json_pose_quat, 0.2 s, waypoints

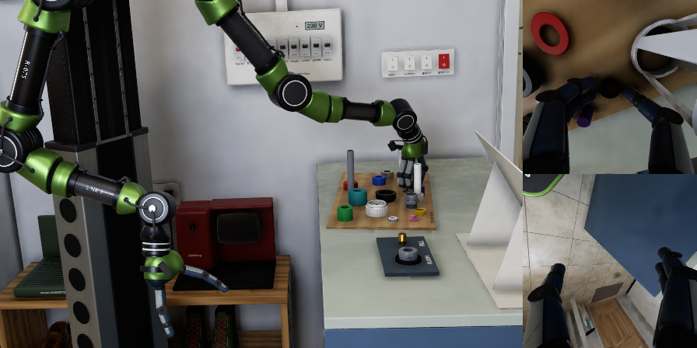R 296 -145 834, 47 28 -83, 42 76 50, 126, tips 0 -75 146, 12 74 147, -12 74 147. L 441 707 905, 0 -2 -100, 17 98 -2, 39, tips 0 28 145, 12 -27 147, -12 -27 146. Base. Camera 1244 -1194 1500, -56 79 -26, 82 57 -5
{"right": {"position": [0.296, -0.145, 0.834], "rotation": [0.195, 0.275, 0.917, 0.213], "gripper": 0.126, "thumb": [0.000, -0.075, 0.146], "index": [0.012, 0.074, 0.147], "middle": [-0.012, 0.074, 0.147]}, "left": {"position": [0.441, 0.707, 0.905], "rotation": [0.001, -0.088, -0.996, 0.011], "gripper": 0.039, "thumb": [0.000, 0.028, 0.145], "index": [0.012, -0.027, 0.147], "middle": [-0.012, -0.027, 0.146]}, "base": [0.000, 0.000, 0.000]}

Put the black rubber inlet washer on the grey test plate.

{"left": {"position": [0.441, 0.706, 0.904], "gripper": 0.040, "thumb": [0.000, 0.029, 0.145], "index": [0.012, -0.029, 0.147], "middle": [-0.012, -0.029, 0.147]}}
